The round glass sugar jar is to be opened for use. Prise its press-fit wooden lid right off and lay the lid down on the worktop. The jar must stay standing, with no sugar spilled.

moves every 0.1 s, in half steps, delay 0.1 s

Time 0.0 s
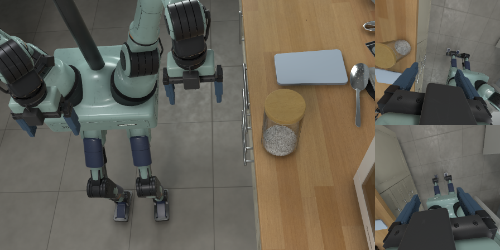C555 R407695382500600500400500502094e360659435 L489689395500600500400500501094e468655463

hold
L508502502497494499500
L520506506493486497500
L537510510489476493500
L552514515482468490500
L562516515481462488500
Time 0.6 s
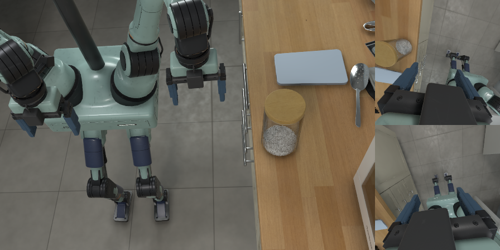C555 R407695381500600500400500502094e360659435 L491690396501600497400501495094e468655465

L566516518478458488500
L566516518478456488500
L567516519478456488500
L567516519478458488500
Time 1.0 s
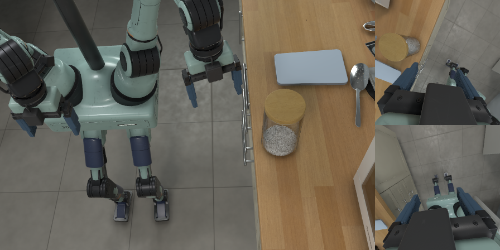C555 R407695382500600500400500502094e361659435 L502693399510599487404506472094e465654472

L568516518478458488500
L568516518478458488500
L568516518478458488500
L567516519478458488500
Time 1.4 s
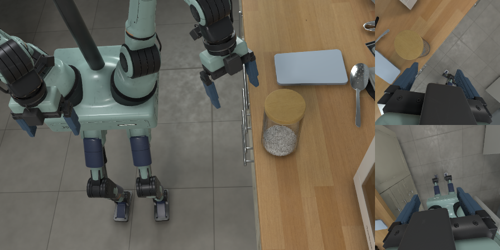C555 R407695382500600500400500502094e361659435 L514696402523595477416507446094e461653478

L567516519478458488500
L568516521478456488500
L568516521478456488500
L562514520481460488500
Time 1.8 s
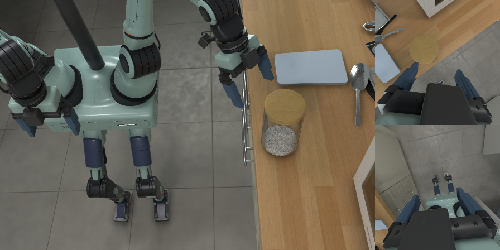C555 R407695382500600500400500502094e361659435 L526698405535590473433504426094e458653480

L551512517485468491500
L534508512489478493500
L519504507
hold
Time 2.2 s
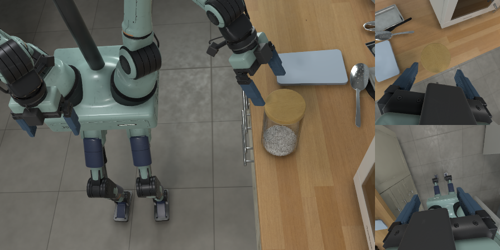C555 R407695382500600500400500502094e361659435 L533700408544585472446501416094e457653479

hold
hold
L503512498
L507526496
L510542494
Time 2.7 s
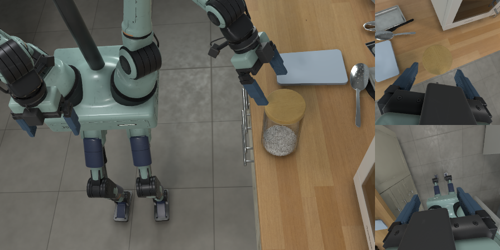C555 R407695382500600500400500502094e361659435 L534701408545585472448500415094e456652479

L510548494500502500500
L508548497
L504542500
L500534500
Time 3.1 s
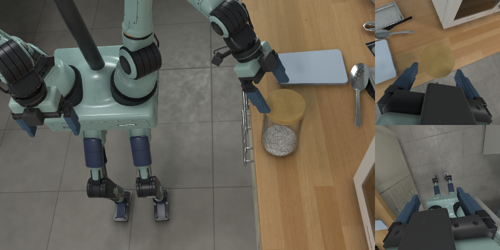C555 R407695381500600500400500502094e360659435 L536708407545585472447500415094e458653478

L500528500
L500520500
L500516500
L499512498
